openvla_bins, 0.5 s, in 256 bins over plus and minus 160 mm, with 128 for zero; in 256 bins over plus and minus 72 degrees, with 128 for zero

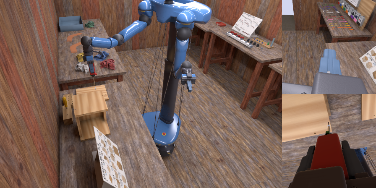R -377 -191 1606, 4 81 59, -28 -56 78, 46. L 325 -28 1393, -2 79 -61, -100 -2 1, 0. Base. Camera 1300, 2 -80 -60

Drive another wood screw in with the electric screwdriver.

171 150 101 129 123 128 98 128 128 128 128 128 128 0 128 128 128
